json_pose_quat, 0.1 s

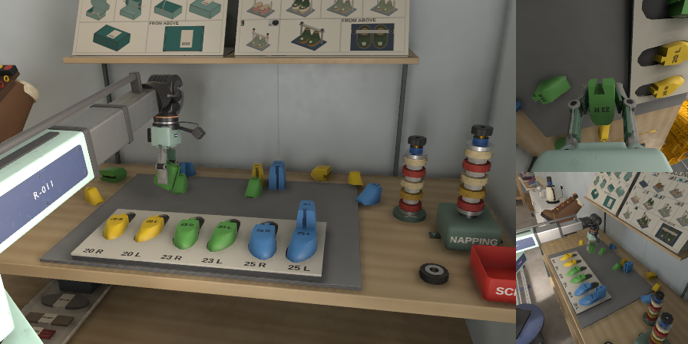R 614 336 88, -15 -10 -98, -85 -50 17, 39. Base. Camera 38 -641 532, 63 68 -37, 73 -68 -2
{"arm": {"position": [0.614, 0.336, 0.088], "rotation": [0.078, 0.865, -0.493, -0.039], "gripper": 0.039}, "base": [0.000, 0.000, 0.000]}

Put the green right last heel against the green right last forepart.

{"arm": {"position": [0.599, 0.290, 0.089], "rotation": [0.113, 0.735, -0.668, -0.007], "gripper": 0.028}}
